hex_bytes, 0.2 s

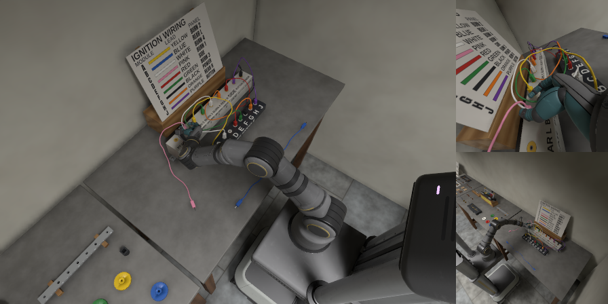R -163 890 671, -63 38 67, 76 18 62, 17, tips 13 19 104, 13 59 105, 5 37 62. Base. Camera 1873, 1 85 52, 100 -1 0

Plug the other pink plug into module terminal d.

8BD7CB6AB800800800CC7800800800800800800800800800800800800
